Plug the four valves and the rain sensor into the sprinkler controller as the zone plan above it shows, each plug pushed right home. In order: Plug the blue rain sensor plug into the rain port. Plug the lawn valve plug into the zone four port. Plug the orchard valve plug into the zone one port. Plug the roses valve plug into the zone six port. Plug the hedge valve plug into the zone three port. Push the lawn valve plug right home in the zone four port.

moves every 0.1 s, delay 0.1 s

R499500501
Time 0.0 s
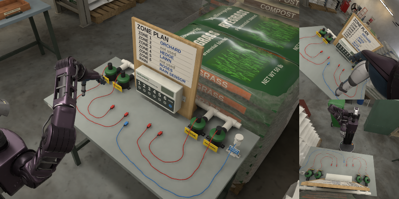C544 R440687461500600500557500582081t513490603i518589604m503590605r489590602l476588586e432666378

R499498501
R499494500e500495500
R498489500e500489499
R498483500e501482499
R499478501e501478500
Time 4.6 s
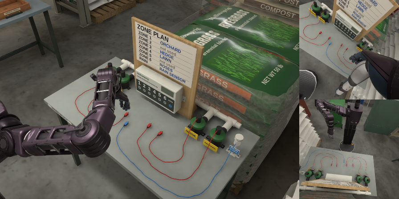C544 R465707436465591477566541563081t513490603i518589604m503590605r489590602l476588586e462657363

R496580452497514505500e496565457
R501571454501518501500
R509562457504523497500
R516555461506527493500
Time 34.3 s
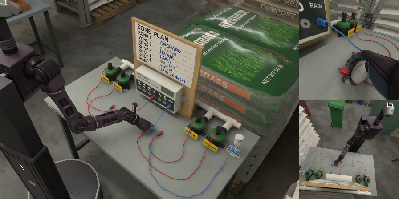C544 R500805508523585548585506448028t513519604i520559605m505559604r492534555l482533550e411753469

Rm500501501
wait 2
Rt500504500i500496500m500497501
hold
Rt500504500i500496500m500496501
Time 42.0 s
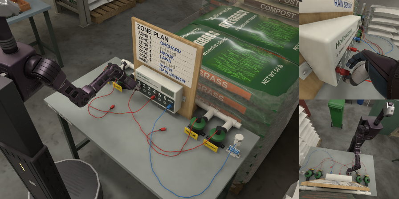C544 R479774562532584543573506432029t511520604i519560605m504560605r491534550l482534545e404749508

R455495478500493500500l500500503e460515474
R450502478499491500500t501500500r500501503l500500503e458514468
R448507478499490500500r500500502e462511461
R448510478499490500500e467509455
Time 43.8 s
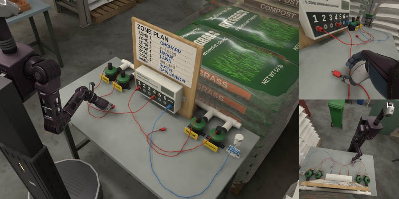C544 R437796542523584548586506449028t512519604i520560605m505560605r492534556l482533550e383756470

R508521515
R506519511
R503516507
R502509503
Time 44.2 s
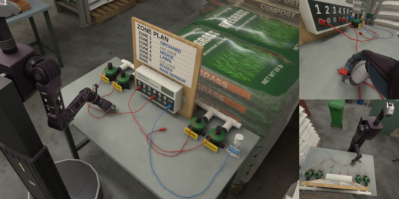C544 R440804547523584548586506449028t512519604i520560605m505560605r492534556l482533550e385756475

R500503501
Rm500501501
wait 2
Rt500504500i500496500m500497501
hold
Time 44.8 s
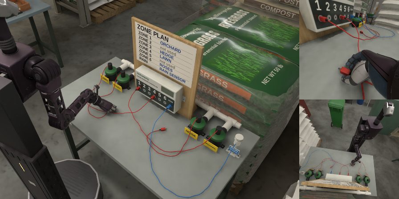C544 R440805547523584548586506449027t513520604i520559605m505558604r492534556l482533550e385756476

Rt500504500i500496500m500496501
R499502501500500501500t500504500i500496500m500496500
Ri500496500m500495500
Rt500503500i500496500
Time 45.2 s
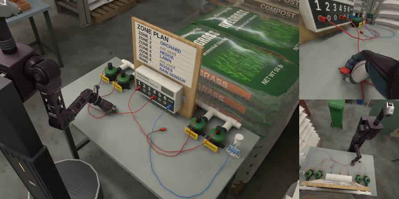C544 R441805547523585548586506449017t513525604i520554605m506554605r492534556l482533550e385756476

Rt500504500i500496500m499496500
R498501501t500499500i500499500m499496500
Ri500501500
Rt500504499i500498499m500499500
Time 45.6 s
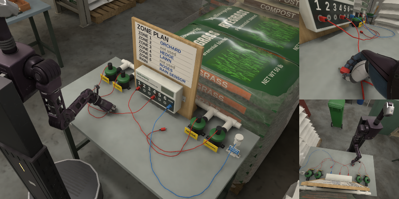C544 R441805547523585548586506449015t513524605i520552605m505551605r492534556l482533550e385756476

Rt501515496i499493498m500497499r500500498l501500499
Rt502523492i499489497m499493497l501500498
R499495501t503524491i498488496m499491496r500500497
R500483501m499490495l501500498
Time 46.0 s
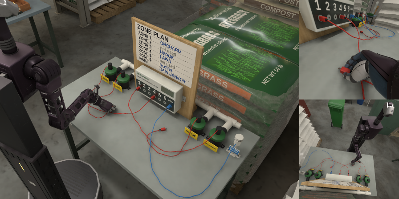C544 R440805547523585548586506449011t512528604i520551605m505552605r492534554l482533548e385756476

R504468500500502500500t503519493i498489496m500491496r500500498l501500498e502500498
R511456497500505500500t502515495i499491497m500493497r500500498e504500501
R520452494500507499500t502517493i499490496m499492496r500500498l500500498e506500506
R530454491501507499500t503520492i498489496m499491496r500500498l500500498e499500515
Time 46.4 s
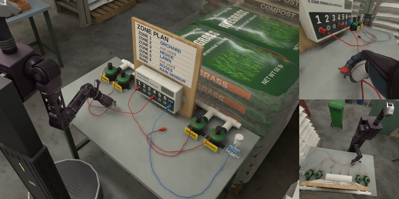C544 R445790546525584547583506444011t512528604i520551605m505552605r492534551l483533546e386756476

R538463487501506499500t503522491i498488496m499490496r500500498e501500517
R546476481500505500500t503519493i498490496m500491496r500500498l500500498
R551487478500504499500t503521492i498488496m500490496r500501498
R554494476500503499500t502515495i499491497m500493497l500501499
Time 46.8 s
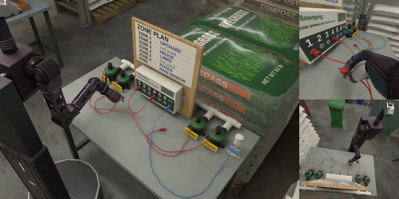C544 R462779539529584546579507439011t512528604i519551605m506551605r492534549l482533544e391757480

R555495476500503499500
R554495476500503500500t503518493i499490496m499492496r500501499e538495493
R553495476500503500500t503520492i498489496m499491496l500501499e539493492
R553496476500503500500t503522491i498488495m499490495e538491493
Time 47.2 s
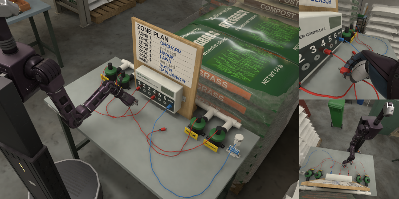C544 R484778530530584545576507436011t512528604i520551605m505551605r492535548l482534543e406755477

R553495477500503499500r499501499e536490496
R551496479500503499500e535488498
R548499486
R543504497
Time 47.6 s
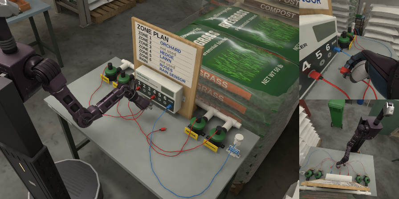C544 R505777521532584544574506433011t512528604i521550605m505551605r491536547l482535543e419750477

R536508506500501500500
R528509512
R518507511
hold
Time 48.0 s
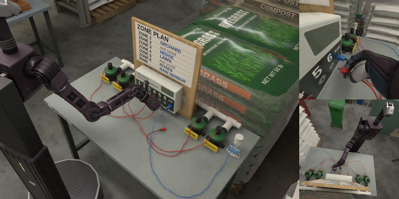C544 R517780525532584544574507433011t512528604i521550605m505551605r491536547l482535543e428746483

R500500502
Rt503516495i498491497m500493497
hold
R500500501
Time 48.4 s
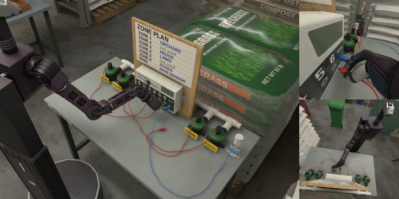C544 R518780525533584544574507433011t513527604i521551605m506551605r491536547l482535543e429745484

R502499505499499500500
R505498508499498501500
R506498508499498501500
R505499507
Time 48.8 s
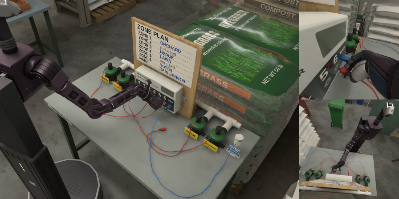C544 R519780527531585544575507434011t513527605i521551605m506551605r491536547l482535543e431744486

R503499507499501500500
R503499508t504518494i498491497
R502499508500501500500t505520492i497490496m499492496
Rt505522491i497488496m499491496
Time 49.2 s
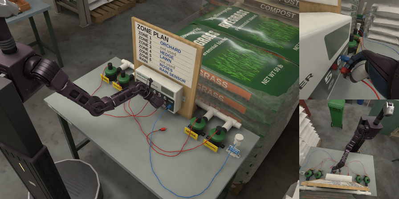C544 R520780529531585542574506433011t511527604i520550605m505551604r491536547l482535543e432743489

Rt506523490
R501501504i499488495m500491496
hold
R502501505t506525489i499486494m500489495
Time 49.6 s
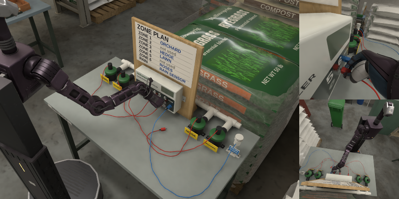C544 R520780529531585542574506433011t512528604i519551605m505551604r491536547l482535543e432743489

R503501508t505526488i498485494m499489495
R504501509501499499500t506526488
R503501509
hold
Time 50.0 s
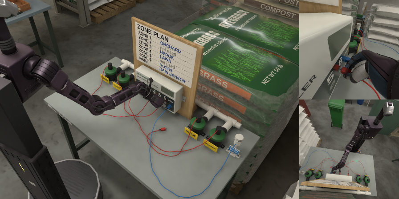C544 R521780529532585543574506433010t511528604i519551605m505551604r491536547l482535543e433742490

R502501508
hold
Rt508528487i498484494m500487494
R503501509t508529486i498484493
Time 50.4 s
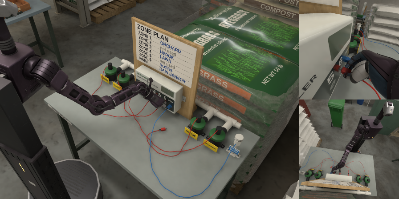C544 R521780529532585543574506433010t511528604i519551605m505551604r491536547l482535543e433742490

R504502511i498483493
Rt505530485i499485494
hold
hold
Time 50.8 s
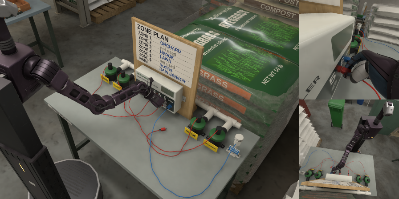C544 R522780530532585542574506433010t510529604i520550605m507551604r491536547l482535543e433741491

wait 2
R501500506t503516494i498492497m499493497
R500500504t500499500i500499500m500499500
R499500502t500498500i500502500m500502500
R498498500500499500500t500496500i501504500m500504500
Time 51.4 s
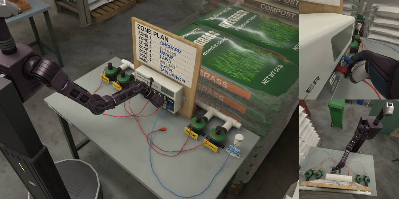C544 R522780530532585543574506433013t509527604i520552605m507552605r491536547l482535543e433742490

R494490496t501492500i500507500m500508500r500500501l500500501
R490481490500500500500t502492501i500508500m499509501r501497503l500498504
R488480483500504500500t502495501i499505500m499505501r500498505l500499503e494506485
R488486479500510500500i499501500m499500500r500499503l501498503e494506489
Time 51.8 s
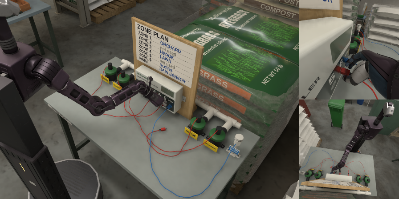C544 R519775528532585543574506433028t511520604i520560605m506561605r492534549l482534545e431744486

R490494477500515500500t501500500r500500502l501500504e492505496
R492500478500518500500t501500500i500499500r500500502e489506507
R492504477500519500500e487506514
R492505476500520500500r500500502e486505518
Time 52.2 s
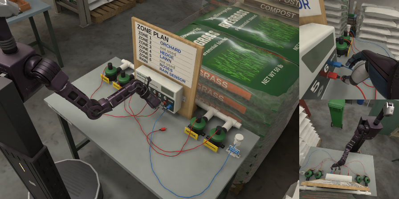C544 R516773519540585536559507420029t512519605i520560605m505560605r492534553l482533549e427746487

R493505476499521500500r500500502l500500501e488503520
R493506477499521500500e490501521
R494509479499520500500r500500502e492499522
R494514481500518500500r500500501e493498521
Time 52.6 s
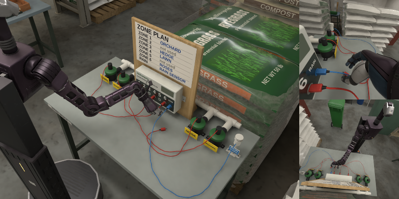C544 R514776509548585524535506407029t512519605i520560605m505560605r492534555l482533550e422747495

R494528483500512500500e493500512
R494540484
R495540487
R497531491e501502488
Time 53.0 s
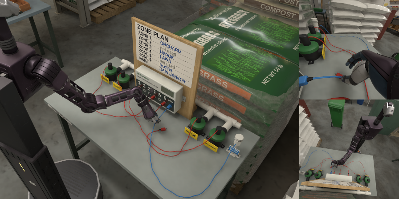C544 R512788502550585517522507403029t512519605i520560605m505560605r492534555l482533550e420748496

R498517496
hold
hold
hold
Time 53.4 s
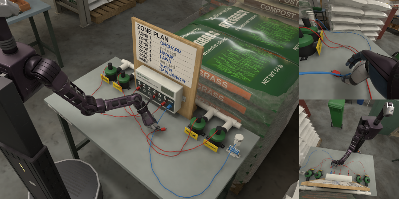C544 R512794500550585517522506403029t512519605i520560605m505560605r492534555l482533550e420748494

hold
R506507501
R513515503
R518521504
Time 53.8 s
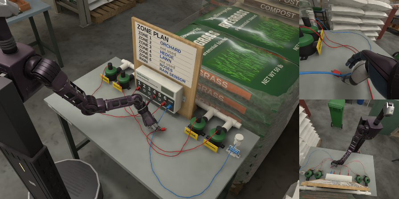C544 R514797500550585517522506403029t512519605i520560605m505560605r492534555l482533550e424746495

R517521504
R513519503
R507515501
R502508500
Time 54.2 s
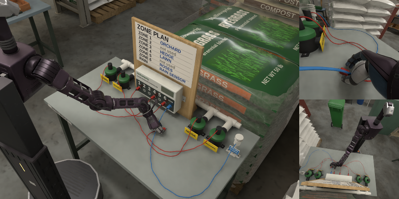C544 R520805502550585517522506403029t512519605i520560605m505560605r492534555l482533550e434739497

hold
hold
R499501500m500501501
hold
hold
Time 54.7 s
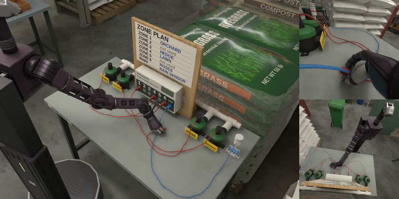C544 R520805502550585517522506403028t512519605i520560605m506559604r492534555l482533550e435738497

Rm499502502
Rt500505500i500495500m499497501
Rm500496501
Rt500505500i500495500
R498501502500499500500t500505500i500495500m500495500
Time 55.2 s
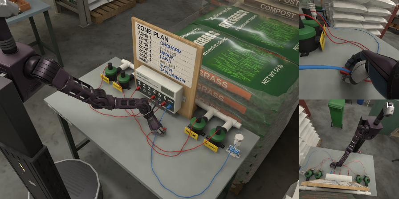C544 R521805501550585517522506403021t512523605i520555605m506557605r492534555l482533550e435738497

R498501502t500504500i500495500m499495500
Rt500505500i500495500m499495500
Rt500501500i500499500m500495501
Rt500502499i500498499m500499500
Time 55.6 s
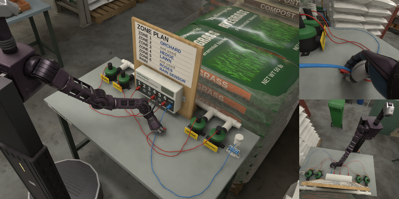C544 R521805502550585517523506403014t512526605i520551606m505552605r492534555l482533550e435739497

Rt501512496i499493498m500495498r500500499l500500499
Rt502522493i498489497m499492496r500500497l500500498
Rt503526490i497486496m499489495l501500498
Ri498487495l501500498
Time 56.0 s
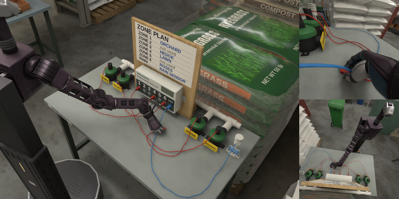C544 R521805502550585517523506403011t512527605i520550606m505551605r492534554l482533549e435739497

R494499495r500500498l501500498
R486496486t503525490m499489495r500500498
R476491476i497487495r500500498l500500498
R469487468
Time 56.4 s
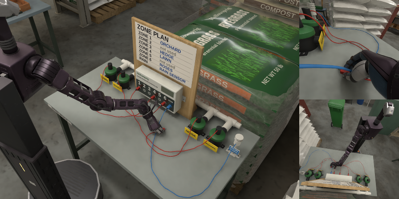C544 R518805499550585517523506403011t512527605i521550606m505551605r492533551l483533547e427745493

R466484464r500500498l500500498
R467482464
R472477473500496500500
R481470487500489500500r500501499l500501499
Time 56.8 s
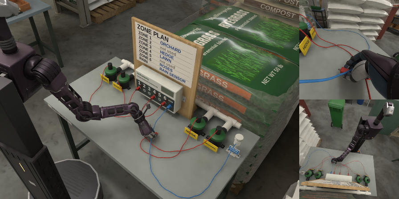C544 R505798485550585518523507403011t512527605i521550606m505551605r492533549l482533545e410753483

R488464503500483499500e482505475
R492461515500480499500
R492465529500480499500
R490473542500482500500r500501499l500501499
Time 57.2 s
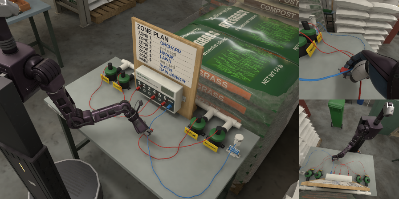C544 R501785487546584528544506410011t512527605i521550606m505551605r492534548l482534544e405755475

R487483553500485500500
R486489558500488500500t503522492i497488496m500490496
R485493559501489499500t503519494i498490497m500492497r499501499e497500521
R485494559501489499500t503519493i498490496e498499521
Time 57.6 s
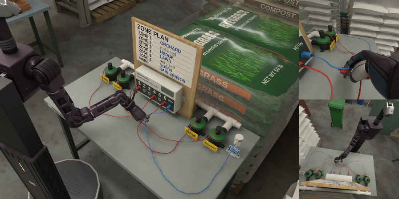C544 R496778508539584537561506421011t512528605i520550606m505551605r492535547l482535543e403755483

R485495558501489499500i498489496m499491496e499498522
R487496556500489500500r500501500e501497524
R492499553500491500500e504495525
R500503547500495500500e509493526
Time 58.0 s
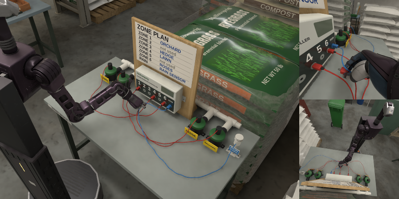C544 R490777530534584542572506431011t512528605i520551606m505552606r491536547l482535543e403754492

R507507539t503520493i498488496m500490496
R510509531t503522491i498487495m500489495
R509507520t504525490i498486495m499488495
R504503510t504526489i497485494m499487494
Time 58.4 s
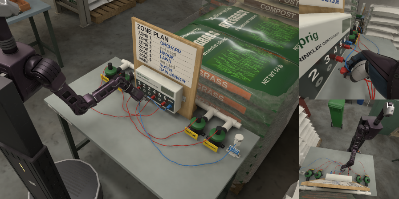C544 R493780545533584543573506432011t512528605i520550606m506552606r491536547l482535543e408751501

hold
R499499500t503519493i498489496m499490496
hold
hold
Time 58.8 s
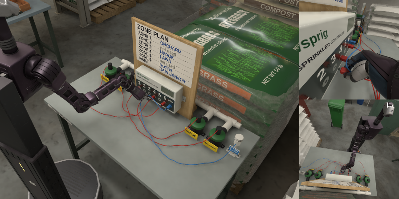C544 R494780546533584543574506432011t512528605i520550606m506552606r491536547l482535543e409750501

R502499503500501500500
R504498505499503501500
R505497507499503501500
R504498507
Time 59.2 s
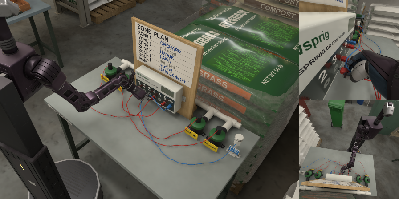C544 R495780547533584542572506431011t512528605i521550606m506552606r491536547l482535543e410749504

R503499507500501500500
R503499508500502499500t503520493i497488496
R502500507t504522491i497487495m499489495
Rt505524490i497486495m499487494
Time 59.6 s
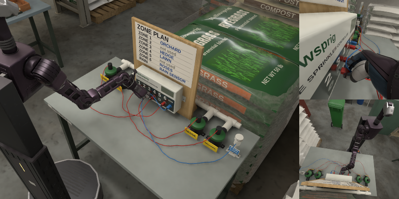C544 R497780549534585541570506429011t510528605i520550606m505552606r491536547l482535543e412747506

Rt505525490
hold
hold
R501500508500500500500t506528487i497484493m500485493
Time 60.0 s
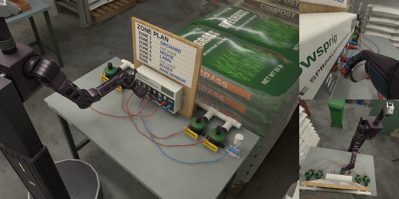C544 R497780549535585541570506429010t509528604i520550606m505552606r491536547l482535543e412747506

R502500510500501500500t507529487
R502500510
hold
hold
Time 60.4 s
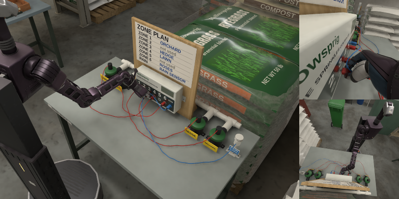C544 R497779550535585540569506427010t508529604i518550606m507552606r491536547l482535543e413747508

R502502510501500500500t508530485i499482493m498484492
R503502512t508532484i499482492m498483491
R503502512
hold
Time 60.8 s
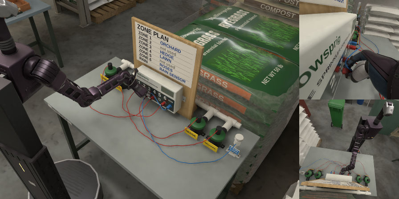C544 R498780550535585539568506427007t505531603i524548605m510553605r491536547l482535543e413746509

hold
R500501511
hold
hold
R499501511
R498501511
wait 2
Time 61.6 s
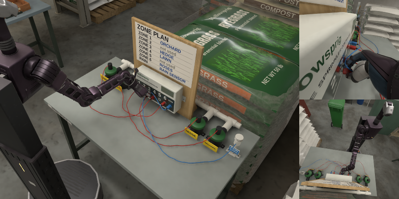C544 R498779550536585539567506426007t504531603i524548605m510553605r491536547l482535543e413746509

R498502511
R497502511
hold
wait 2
R497501511
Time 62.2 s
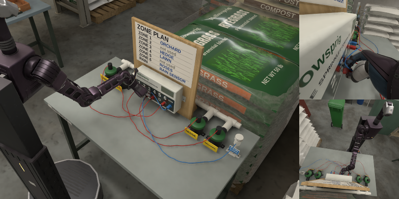C544 R498780551536585539567506426007t505532603i525549605m510554605r491536547l482535543e413746509

R496501511
hold
hold
hold
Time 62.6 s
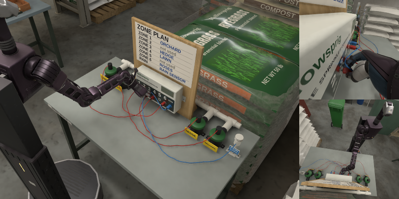C544 R498779551536585539567506426007t506532603i525549605m510554605r491536547l482535543e412746509

R497502511
R496503511
hold
hold
hold
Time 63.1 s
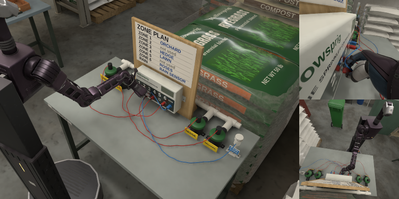C544 R497780551536585539567506426008t506532603i525550606m510555605r491536547l482535543e412746509

R498501508t509526488i492484494m494482493
R498501505t508512495i494492497m495490496r500500502l500500502
R498501503t507496501i496502499m497499499r500497505l501497504
R499501501t506490501i499505499m500503499r500497506l501498506
